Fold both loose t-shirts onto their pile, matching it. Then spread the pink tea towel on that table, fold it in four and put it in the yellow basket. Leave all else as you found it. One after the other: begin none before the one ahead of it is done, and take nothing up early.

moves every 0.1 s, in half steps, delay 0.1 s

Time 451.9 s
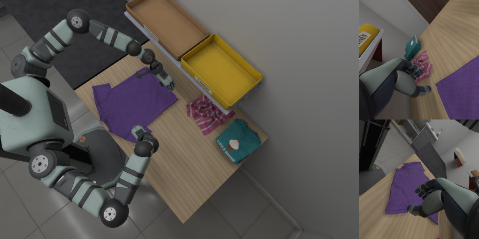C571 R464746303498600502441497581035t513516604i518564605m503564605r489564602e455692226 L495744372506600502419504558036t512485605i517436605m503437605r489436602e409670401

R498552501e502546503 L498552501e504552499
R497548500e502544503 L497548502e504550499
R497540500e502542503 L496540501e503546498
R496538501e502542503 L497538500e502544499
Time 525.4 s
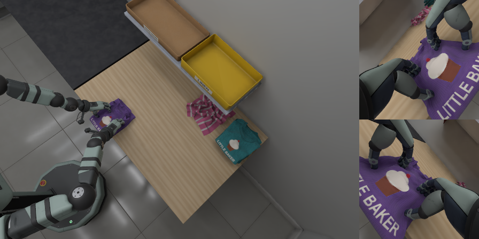C571 R426781327491599512555495584063t513501605i518576606m503579605r489578602e422704237 L406781349512599490412506452063t513499605i518423605m503424605r489420602e333681337

Rt500491498 Li500494499m500497500r500494499
Rt499494499 Lr500498500
Rt500503501i500499500m500499501r500498500 Lt499502500i500501501
Rt500511502i500496501m500496501r500496500 Lt500493501i500506501m500502500r500507501
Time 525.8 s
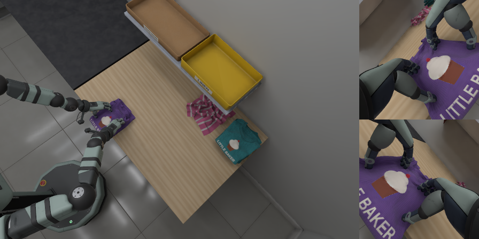C571 R426782327491599512555495584071t513496604i518578606m503583605r489578602e422704237 L406781349512599490412506452073t513505604i518417605m503421605r489415601e333681337

Rt500517501i500493500m500494500 Lt500485501i500510501m500504500r500511501
Rt500521500i499490500m500493500 Lt500478501i500512501m500506500
Rt500517499r500498500 L500500500t500481499i500510500m500506499r500506500
Rt500510499i500495500m500494500r500495500 Lt500491499i500506500r500505500
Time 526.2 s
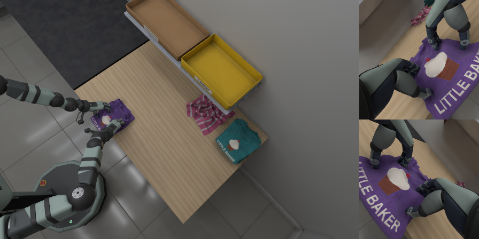C571 R426781327491599512554495584046t513514605i517569606m503576605r489575602e422704237 L406780349512599490412506452046t513487606i517430606m503427605r489426602e333681337

Rt500506499i500494499m500492500r500492500 Lt500496499i500505499m500506500r500507500
R497502500t500502499m500492500r500490500 Lt500498499i500506499m500508500r500509500
Ri500496499r500490500 Lt500499499i500504499r500510500
Rt499500500m500496500r500492500 Li500503500m500505500r500509500
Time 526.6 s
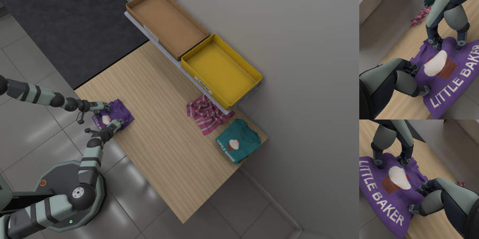C571 R426782327491599512554495584036t513518604i517563605m504569605r489565602e422704237 L406781349512599490412506452036t513484604i517436605m503435605r489435602e333681337

Rt499500500m500497500 Lr500507500
Rt500499500r500497500 Lt500501500
Rm500498500r500497500 Lm500502500
Lr500502500
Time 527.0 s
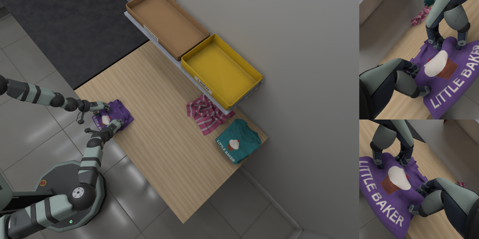C571 R426782327491599512554495584035t513517604i517563605m504566605r489560602e422704237 L407781349512599490412506452035t513485604i517437605m503437605r489441602e333681337

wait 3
Rt500499501
hold
hold
Rm500499500
Ri500499501r500498500
hold
Rt499500500m500498500
Ri500499500r500498500
Rt500501500m500498500
Ri500499500
hold
Ri500499500r500498500
hold
Rt500501500m500498500
hold
Ri500499500 Lr500502500
hold
